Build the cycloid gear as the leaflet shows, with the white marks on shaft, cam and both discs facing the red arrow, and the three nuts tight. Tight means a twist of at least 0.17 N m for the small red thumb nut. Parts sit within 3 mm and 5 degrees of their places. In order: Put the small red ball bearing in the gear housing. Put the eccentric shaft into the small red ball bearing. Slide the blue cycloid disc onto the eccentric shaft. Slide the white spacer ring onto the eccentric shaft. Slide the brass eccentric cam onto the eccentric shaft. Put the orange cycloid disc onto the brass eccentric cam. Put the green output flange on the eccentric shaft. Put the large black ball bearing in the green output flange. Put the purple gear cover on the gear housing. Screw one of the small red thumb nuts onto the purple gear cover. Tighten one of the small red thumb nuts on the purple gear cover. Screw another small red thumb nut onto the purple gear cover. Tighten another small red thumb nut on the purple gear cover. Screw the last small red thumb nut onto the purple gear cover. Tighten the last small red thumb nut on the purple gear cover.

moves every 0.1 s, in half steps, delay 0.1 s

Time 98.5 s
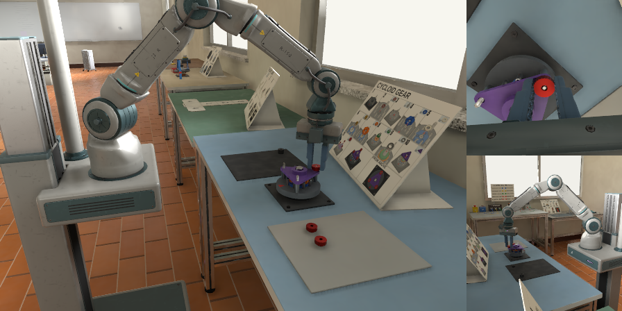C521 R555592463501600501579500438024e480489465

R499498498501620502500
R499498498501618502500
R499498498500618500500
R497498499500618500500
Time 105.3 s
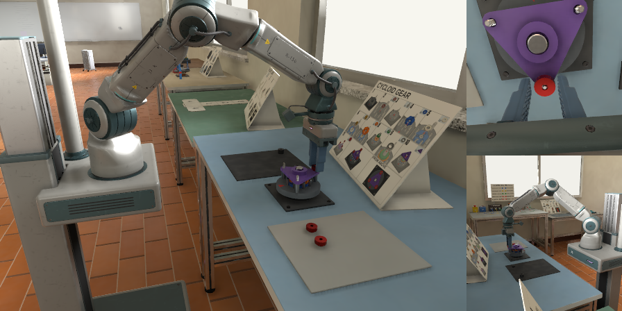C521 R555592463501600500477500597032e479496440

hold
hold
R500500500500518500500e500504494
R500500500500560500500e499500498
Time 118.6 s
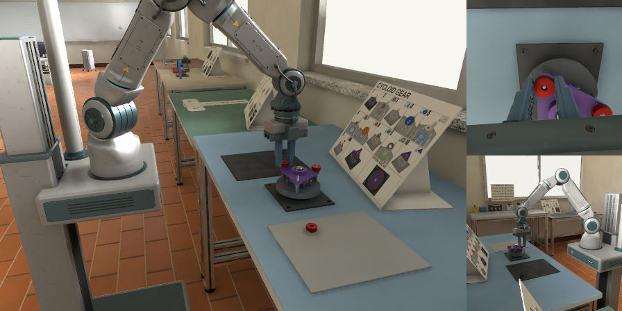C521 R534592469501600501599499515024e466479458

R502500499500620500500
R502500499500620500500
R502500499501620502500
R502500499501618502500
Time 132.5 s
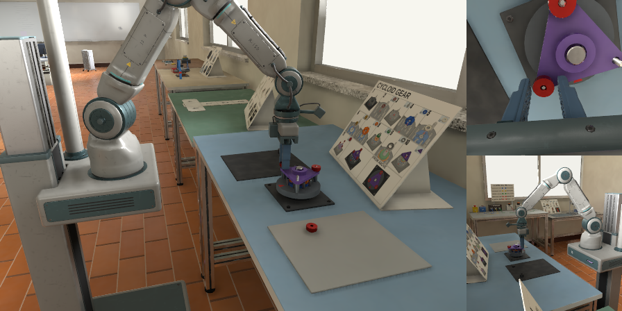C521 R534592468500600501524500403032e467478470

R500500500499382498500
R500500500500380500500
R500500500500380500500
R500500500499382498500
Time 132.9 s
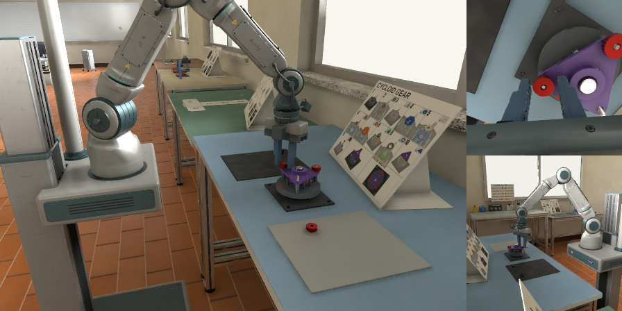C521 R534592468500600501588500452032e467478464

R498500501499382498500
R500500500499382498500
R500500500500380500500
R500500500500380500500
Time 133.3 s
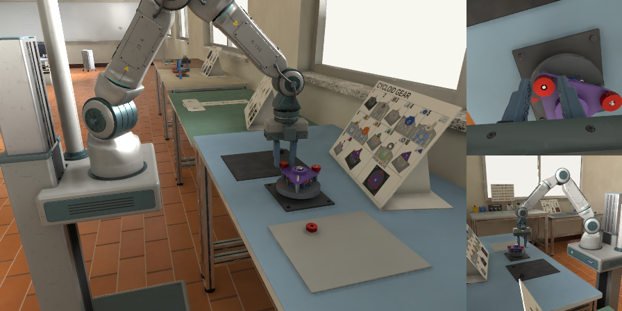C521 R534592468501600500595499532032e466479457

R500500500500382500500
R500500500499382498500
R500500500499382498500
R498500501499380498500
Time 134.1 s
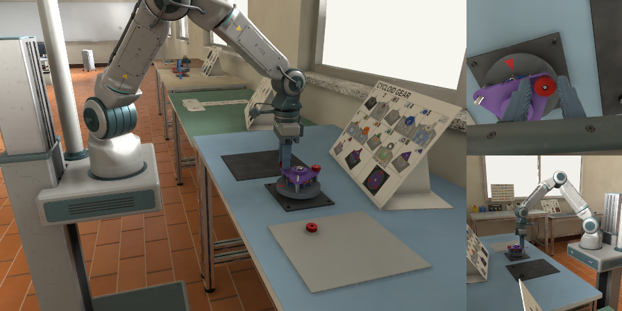C521 R534592468500600500488500599032e466483444

hold
hold
R500500500500500500468
hold
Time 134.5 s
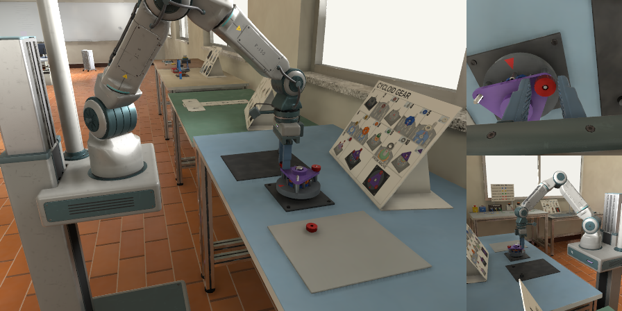C521 R534592468500600500488500599027e466483444

hold
hold
R499500498500526500500
R499500498500570500500
R499500498500604500500
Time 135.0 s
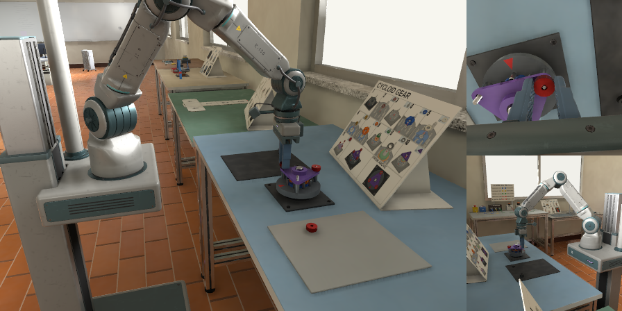C521 R534592469500600500493500600024e466483445

R499500498501618502500
R499500498501620502500
R499500498501620502500
R499500498500620500500
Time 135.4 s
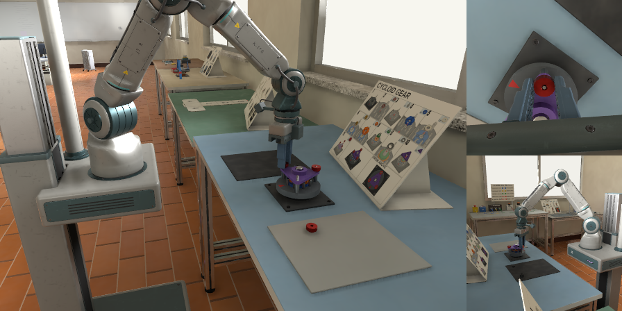C521 R534593469500600501571499570024e466480454

R499500498500620500500
R499500498501618502500
R499500498501618502500
R499500498499620503500
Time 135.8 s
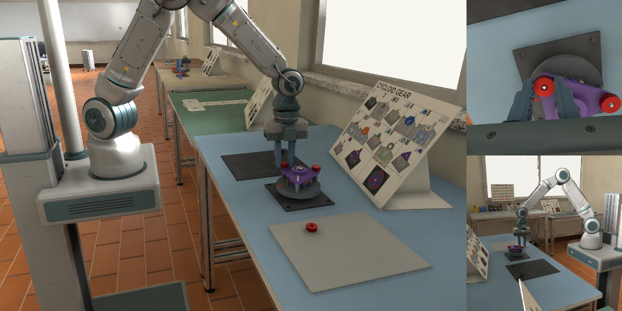C521 R534593469501600501600499495024e466478461

R501500497499620503500
R501500497501620502500
R501500497501618502500
R501500497501618502500
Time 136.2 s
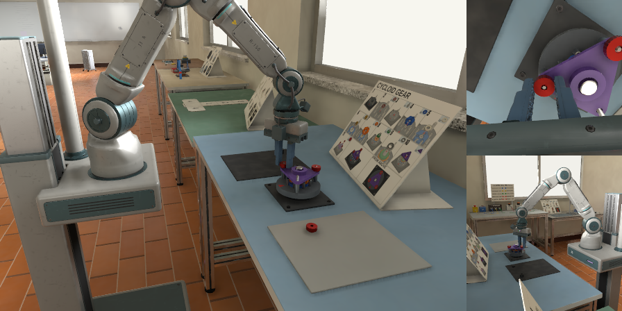C521 R534593469501600501563500422024e467478468

R501498497501620502500
R501498497500620500500
R501498497500620500500
R501498497500618500500
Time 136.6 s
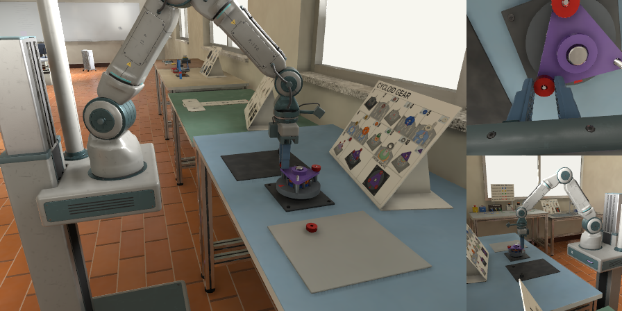C521 R534593469501600501486501401024e467478475

R501498497500618500500
R501498497500620500500e501502525
R501498497500620500500
R501498497501620502500
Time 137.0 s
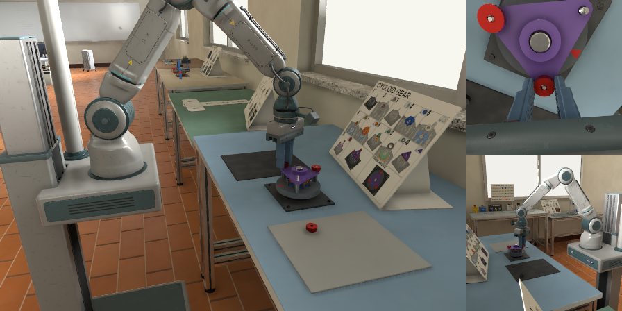C521 R534593469501600501417501444024e467478480

R501498497500618500500
R501498497500618500500
R501498497500620500500
R501498497500620500500
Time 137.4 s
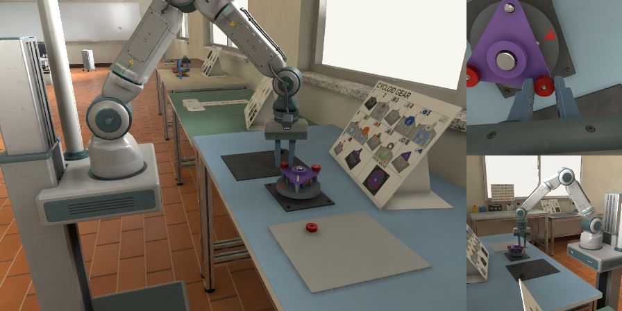C521 R534593469501600501403500522024e468479487

R501498497500620500500
R501496497500618500500
R501496497500618500500
R501496497500620500500
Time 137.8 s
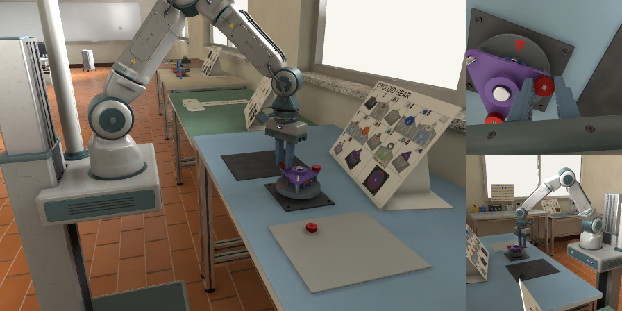C521 R534593469501600501451499587024e469481495

R501496497500620500500
R501496497500594500500
R501496497500550500500
hold
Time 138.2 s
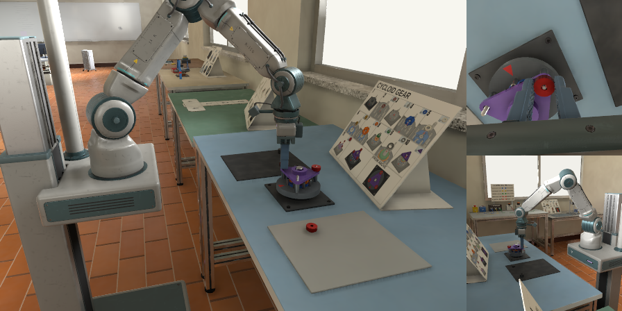C521 R534593469501600501520499598024e470484501

hold
hold
R501496497500500500510
R501496497500500500508
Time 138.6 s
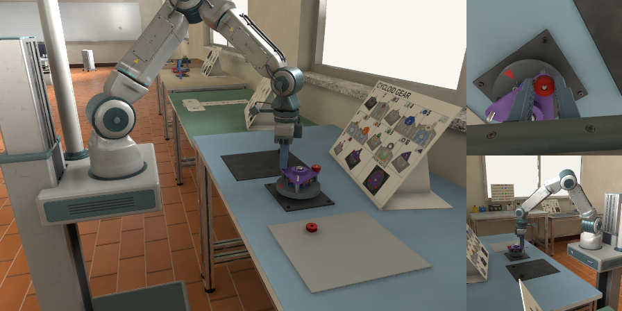C521 R534593469501600501523499597032e470484501

hold
hold
R498502501498474501500
R498500501498432501500
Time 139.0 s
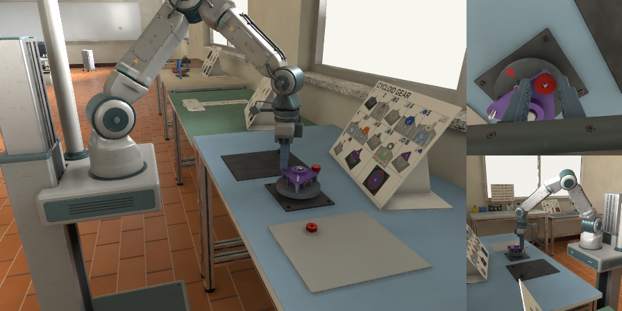C521 R534592468501600500518499598032e469484501

R500500500500400500500
R502500499500388500500
R500500500500386500500
R500500500500384500500
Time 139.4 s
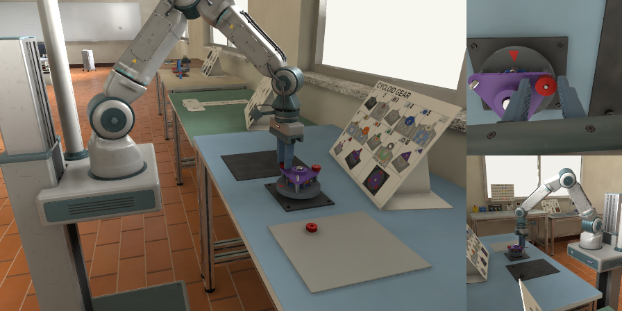C521 R534593468501600500457500590032e469482496

R500500500500386500500
R500500500500386500500
R498500501500386500500
R500500500500386500500
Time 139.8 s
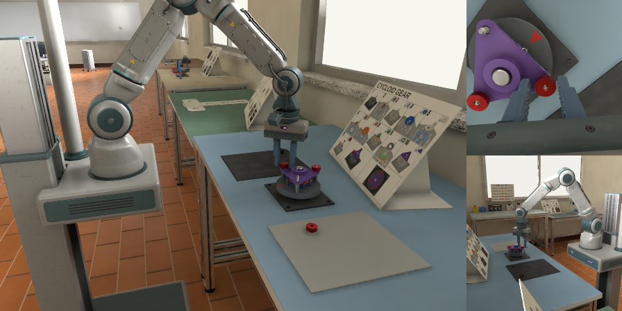C521 R534593468500600501405500532032e468480488

R500500500500386500500
R500500500500386500500
R498500501500386500500
R500500500499386498500
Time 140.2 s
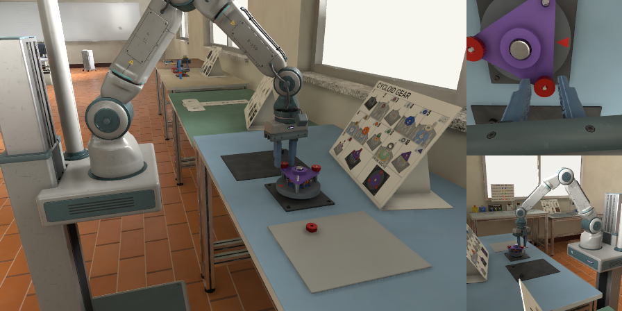C521 R534592468500600501416501446032e467478480

R500500500499386498500
R500500500500386500500
R500500500500386500500
R500500500500386500500
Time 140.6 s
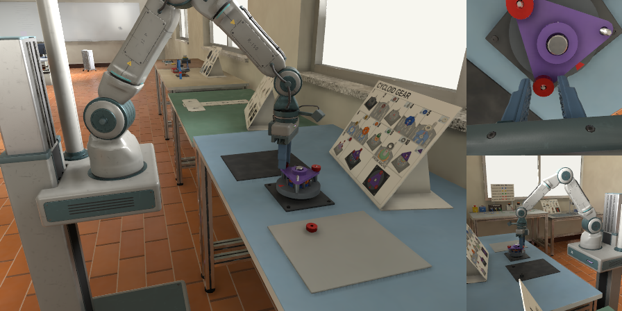C521 R534593468501600501480501402032e467478474

R500500500500386500500
R500500500500386500500
R500500500499386498500
R500500500499386498500
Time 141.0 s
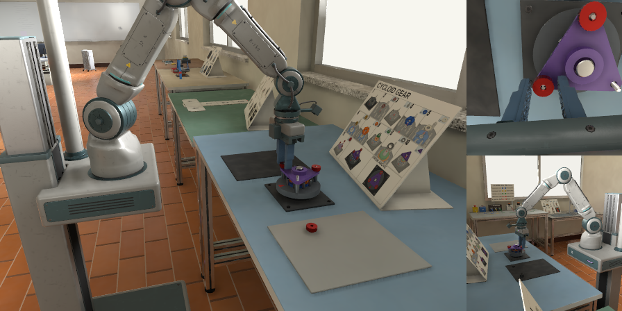C521 R534593468501600501556500417032e467478468

R498500501499386498500
R500500500500386500500
R500500500500384500500
R500500500499386498500
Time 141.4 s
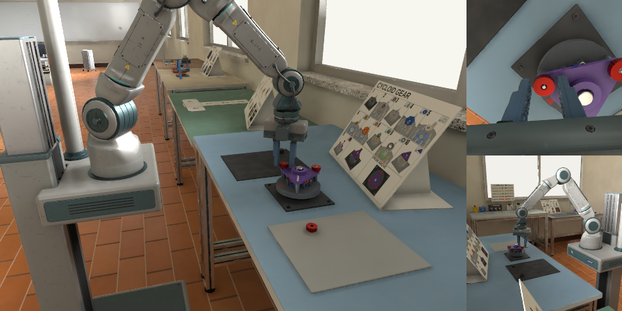C521 R534592468500600501598500482032e466478461

R500500500499386498500
R500500500499386498500
R500500500500386500500
R500500500500386500500
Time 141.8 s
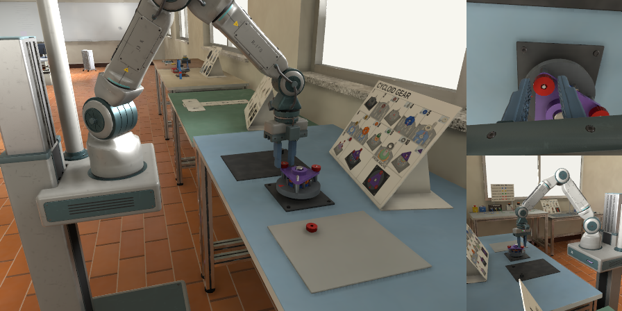C521 R534593468500600501581499558032e466480455

R500498500499386498500
R500500500499386498500
R498500501499386498500
R500500500500386500500e502524444
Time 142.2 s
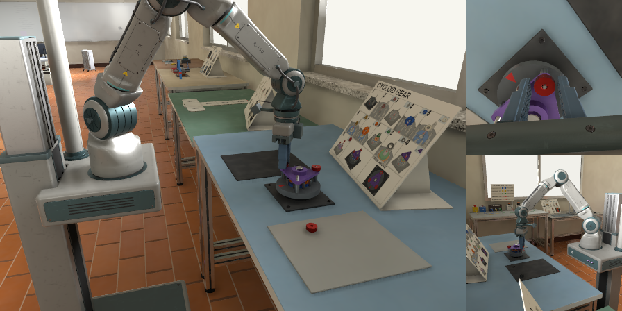C521 R534592468501600500525500597032e466481449

R500500500500410500500e503526441
R501500497500452500500
hold
hold
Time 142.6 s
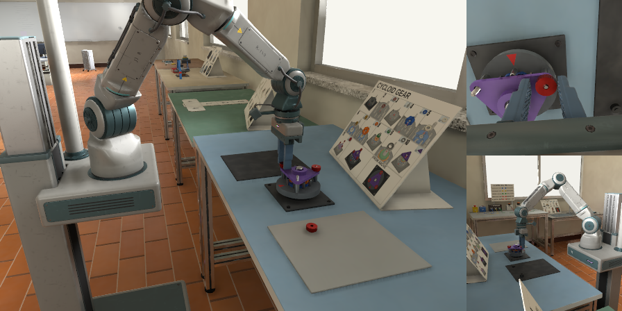C521 R534592468501600500474500597032e467485440

hold
R500500500500500500468
hold
hold
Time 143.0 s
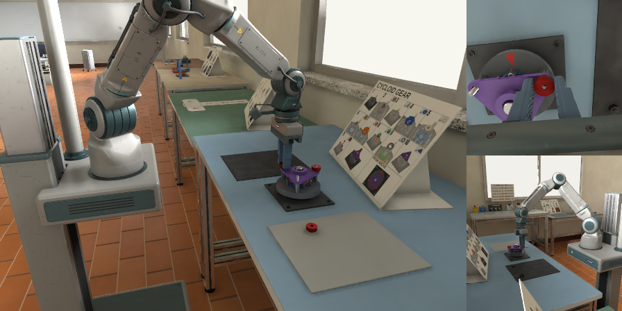C521 R534592469500600500474500597024e467485440

hold
R499500498500508500500
R499500498500544500500
R499500498500586500500
R499500498501610502500
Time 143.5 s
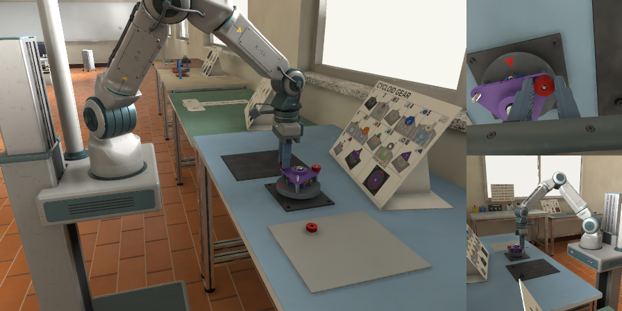C521 R534592469501600500502500600024e466484443

R499500498501616502500
R499500498501616502500
R499500498500616500500
R499500498500614500500
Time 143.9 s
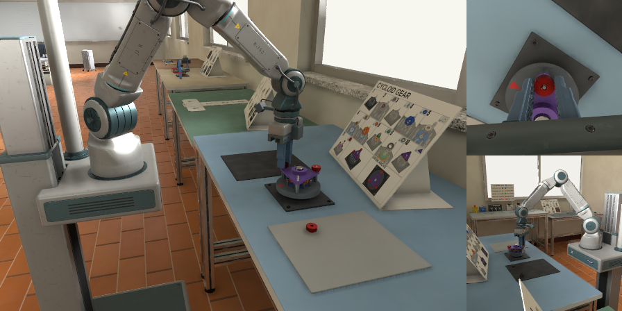C521 R534592469501600501574499568024e466481451

R499500498499614503500
R499500498501616502500
R499500498501616502500
R499500498501616502500
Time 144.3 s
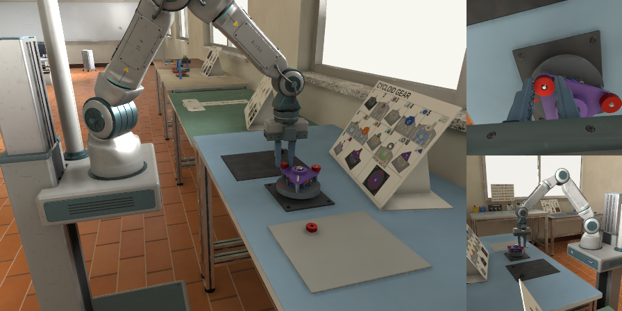C521 R534593469501600501600499494024e466479458

R501500497499614503500
R501500497499614503500
R501500497499614503500
R501500497500616500500
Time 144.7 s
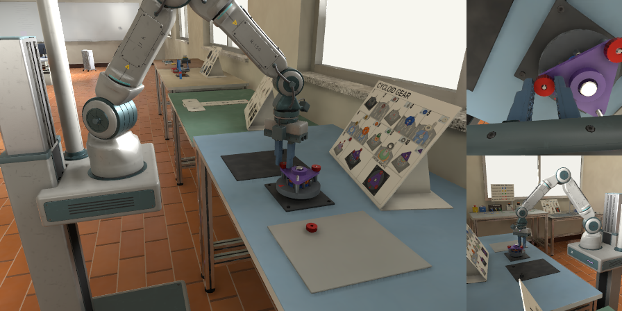C521 R534593469501600501566500425024e467478465

R501500497500616500500
R501498497500616500500
R501498497501614502500
R501498497501614502500e501500523
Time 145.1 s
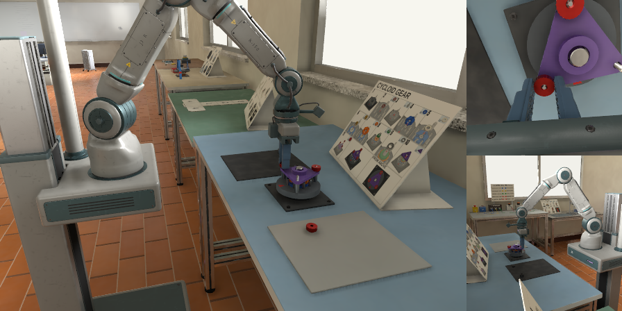C521 R534593469501600501491501400024e467477472

R501498497500616500500
R501498497500616500500
R501498497500614500500
R501498497500614500500
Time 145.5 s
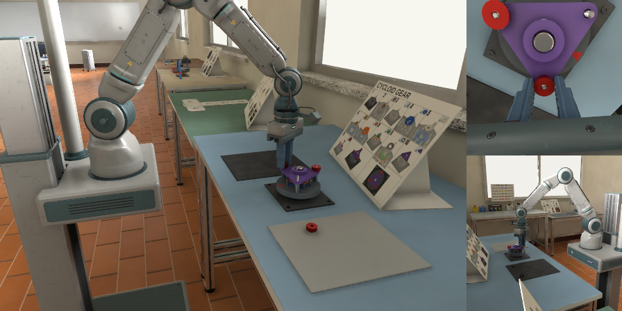C521 R534593469500600501429501430024e467478475

R501498497500616500500
R501498497500616500500
R501498497500616500500
R501498497500614500500
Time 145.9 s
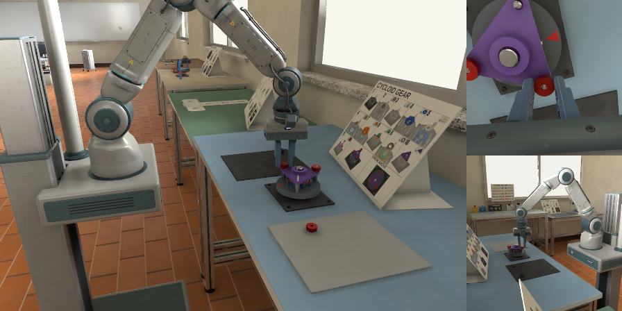C521 R534593469501600501400501502024e468478482

R501498497500614500500
R501498497500616500500
R502498499500616500500
R502498499500616500500
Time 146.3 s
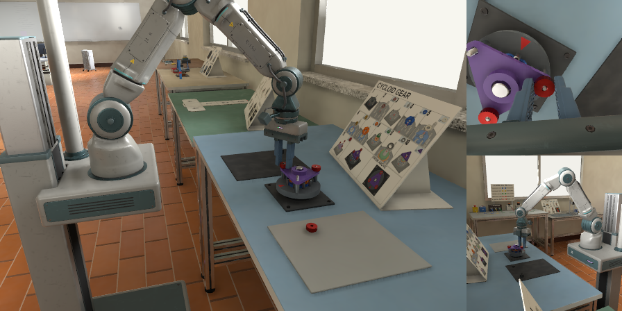C521 R533593469500600501439499579024e468480490

R504498499500616500500
R504498499500616500500e505512535
R503500497498608501500
R501500497498572501500e504514533
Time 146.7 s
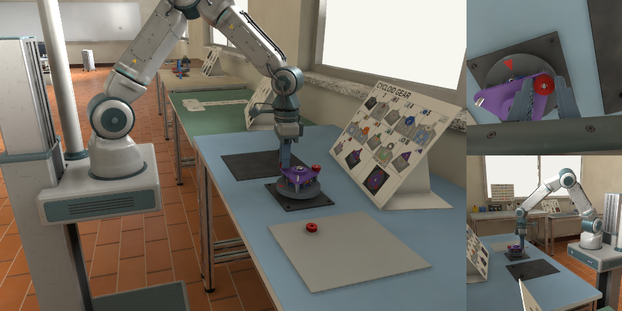C521 R534592469501600501513499599024e469482498

R499500498
R499500498500506500500
hold
hold
R499500498500500500510
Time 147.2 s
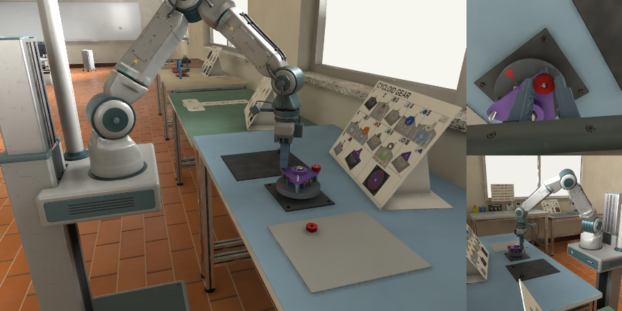C521 R534592469501600501526499597024e469483500

R499500498500500500508
hold
hold
R499486498e495500508
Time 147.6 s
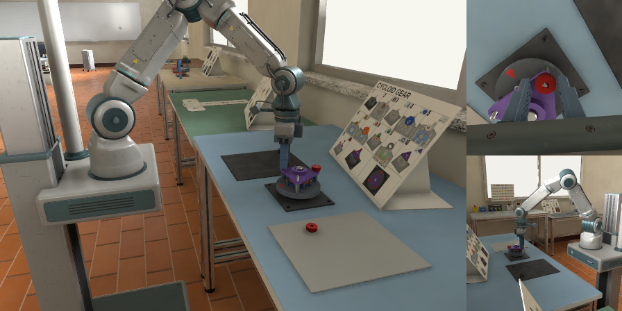C521 R534592468501600501526499597032e469483500

R501458491e486494514
R505450468500482500500e492492495
R511472434498452501500
R517500405498422501500
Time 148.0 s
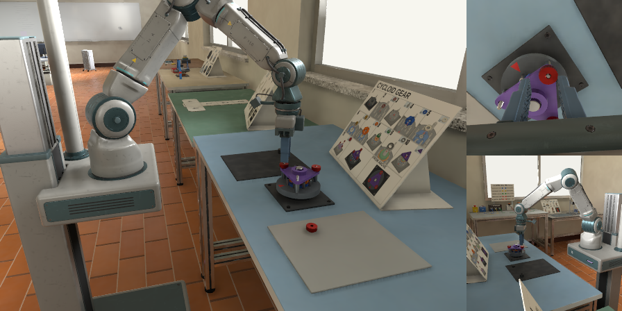C521 R534586466501600501522499597032e468482501

R519512400500402500500e531502415
R516514404500394500500e529504409
R516514404500392500500
R516516404498390501500
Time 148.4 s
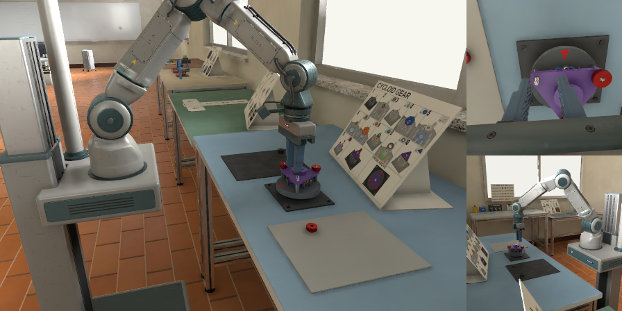C521 R538588445500600500453500588032e475484481

R516516404498390501500
R516516404500390500500
R516514404500390500500
R514522415500410500500
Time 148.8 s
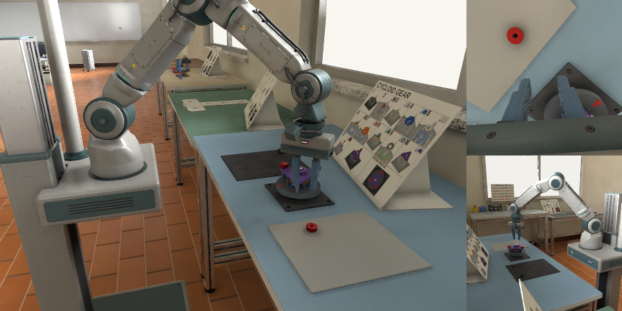C521 R541591425500600500405500531032e479488465

R509532436500448500500
R505532464500480500500
R502518484
hold
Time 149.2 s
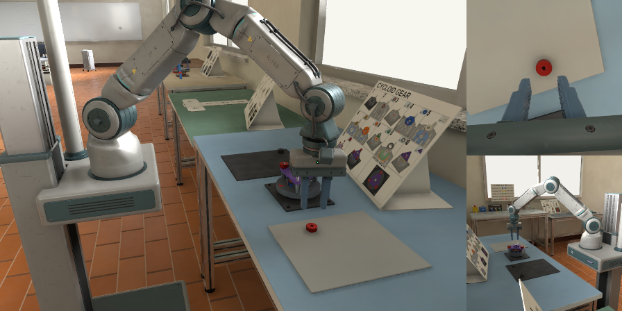C521 R543596414500600500400500498032e482492457

hold
R501518502500500500505
R499536503
R499552503
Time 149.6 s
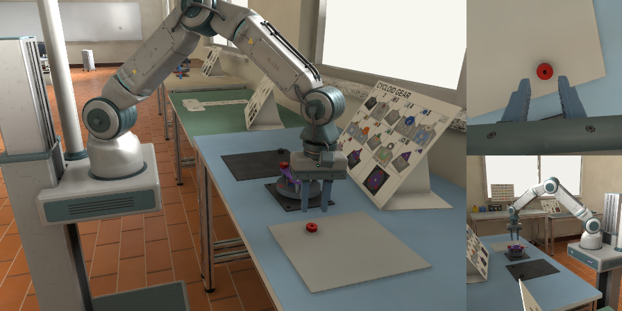C521 R543598414500600500400500498037e483494457

R499550503
R498542501
R500530500
R500516500
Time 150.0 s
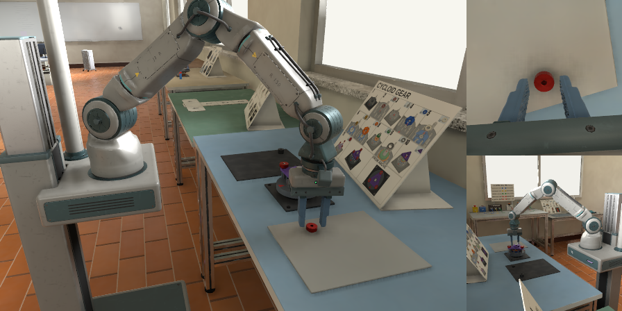C521 R543607414500600500400500498037e486497456

hold
hold
hold
R500500500500500500463
